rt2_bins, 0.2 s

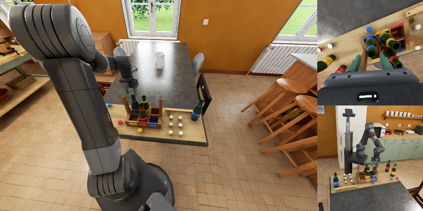R 396 -359 264, 1 0 -100, -94 -35 -1, 56. Base. Head -49 48. Camera -118 -61 763, 44 -50 -74, -75 -66 0

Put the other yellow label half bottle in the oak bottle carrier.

0 147 139 148 128 128 129 125 128 128 128 128 128
